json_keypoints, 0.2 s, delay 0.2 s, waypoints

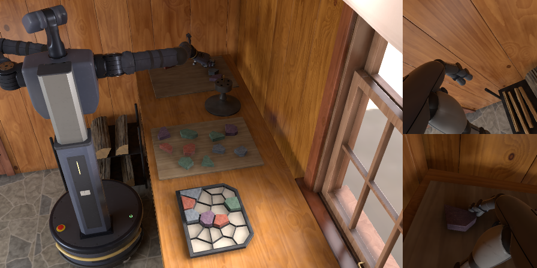R 514 -748 850, 47 -10 -88, -21 -98 0, 96, tips 15 -10 124, 24 103 125, 6 104 125, -10 40 66, -21 39 59. L 412 83 945, 0 0 -100, -99 -15 0, 85, tips 15 3 125, 24 -97 125, 6 -97 126, -10 -40 66, -21 -39 59. Base. Camera -1635 -274 2143, 75 -16 -64, -21 -98 0
{"right": {"points": [457.8, -735.7, 955.6, 526.4, -691.2, 850.3, 502.1, -804.6, 850.4], "thumb": [14.8, -10.4, 123.6], "index": [24.2, 103.1, 125.2], "middle": [6.4, 104.5, 125.3], "ring": [-9.8, 40.2, 65.6], "little": [-21.1, 39.1, 59.4]}, "left": {"points": [412.0, 82.6, 1065.5, 359.8, 75.3, 945.5, 463.7, 90.7, 945.4], "thumb": [15.4, 3.3, 124.6], "index": [24.1, -96.7, 125.4], "middle": [6.5, -96.8, 125.5], "ring": [-9.9, -40.1, 66.0], "little": [-21.3, -38.6, 59.4]}, "base": [0.0, 0.0, 0.000]}

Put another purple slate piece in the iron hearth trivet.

{"right": {"points": [459.1, -697.7, 956.0, 527.5, -653.9, 850.3, 502.2, -767.1, 850.7], "thumb": [14.9, -10.3, 123.6], "index": [23.2, 105.1, 124.2], "middle": [6.4, 104.6, 125.5], "ring": [-9.9, 41.1, 64.8], "little": [-21.2, 39.6, 58.0]}, "left": {"points": [411.3, 84.0, 1065.5, 359.5, 75.9, 945.4, 463.6, 91.9, 945.6], "thumb": [15.5, 4.1, 124.5], "index": [24.0, -96.9, 125.4], "middle": [6.4, -97.0, 125.5], "ring": [-9.9, -40.0, 65.5], "little": [-20.6, -38.8, 58.9]}}
